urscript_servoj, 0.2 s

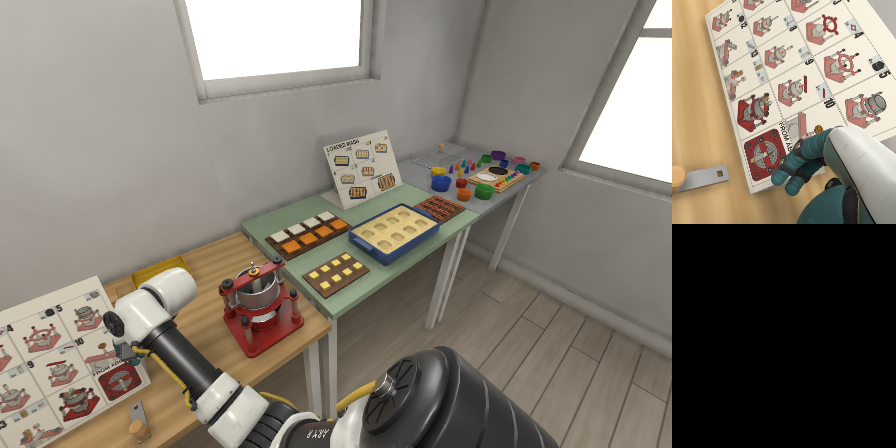R joints 29 -1 92 14 -87 -23, 566 -176 160, 0 -1 -100, 89 45 0, 37, tips 15 21 124, 24 73 126, 6 73 125, -10 40 66, -22 39 59. Torso joints 445. Base. Camera 38 -79 747, 43 -71 -56, -86 -52 0
servoj([0.5004, -0.0216, 1.6095, 0.2478, -1.5206, -0.4070])
rq_move(156)
set_thumb([0.015, 0.021, 0.124])
set_index([0.024, 0.073, 0.126])
set_middle([0.006, 0.073, 0.125])
set_ring([-0.010, 0.040, 0.066])
set_little([-0.022, 0.039, 0.059])
set_torso([0.445])
set_base([0.000, 0.000, 0.0000])

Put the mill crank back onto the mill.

servoj([0.5569, -0.0293, 1.4893, 0.4030, -1.5560, -0.6828])
rq_move(157)
set_thumb([0.015, 0.021, 0.125])
set_middle([0.006, 0.072, 0.125])
set_little([-0.021, 0.039, 0.060])
set_base([0.000, 0.000, -0.0001])
